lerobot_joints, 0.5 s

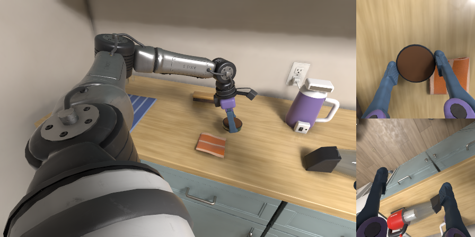R joints 98 2 -83 83 -83 98 -98, 442 56 1106, 0 0 -100, 0 100 0, 100. L joints 97 78 -110 91 -81 60 -25, 498 495 950, 26 -17 -95, -57 -82 0, 70. Torso joints 282. Camera 77 79 1385, 34 72 -60, 90 -43 0
{"right_j1.pos": 97.8, "right_j2.pos": 2.4, "right_j3.pos": -82.7, "right_j4.pos": 83.2, "right_j5.pos": -83.0, "right_j6.pos": 98.4, "right_j7.pos": -98.2, "right_grip.pos": 100, "left_j1.pos": 96.7, "left_j2.pos": 78.3, "left_j3.pos": -109.8, "left_j4.pos": 91.2, "left_j5.pos": -81.3, "left_j6.pos": 60.0, "left_j7.pos": -25.2, "left_grip.pos": 70, "t1.pos": 281.6}

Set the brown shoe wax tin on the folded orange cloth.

{"right_j1.pos": 97.8, "right_j2.pos": 2.4, "right_j3.pos": -82.7, "right_j4.pos": 83.2, "right_j5.pos": -83.1, "right_j6.pos": 98.4, "right_j7.pos": -98.2, "right_grip.pos": 100, "left_j1.pos": 92.9, "left_j2.pos": 92.2, "left_j3.pos": -110.6, "left_j4.pos": 108.2, "left_j5.pos": -89.0, "left_j6.pos": 56.3, "left_j7.pos": -20.9, "left_grip.pos": 62, "t1.pos": 281.6}
